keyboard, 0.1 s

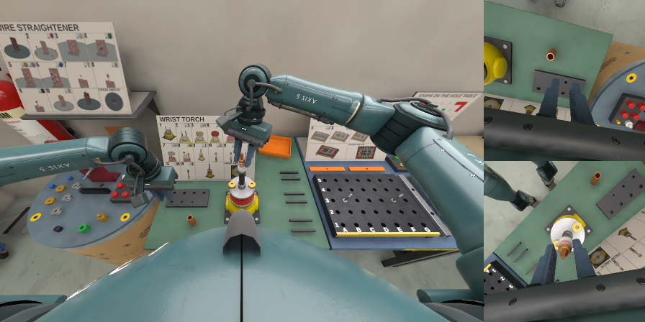R 2 346 308, -13 97 -22, -86 0 50, 26. L -231 438 240, 0 100 0, -100 0 0, 17. Base. Head 0 49. Camera 647, 0 75 66, 100 0 0

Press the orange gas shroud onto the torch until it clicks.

R> r11 L> d7 f18 w1 z27
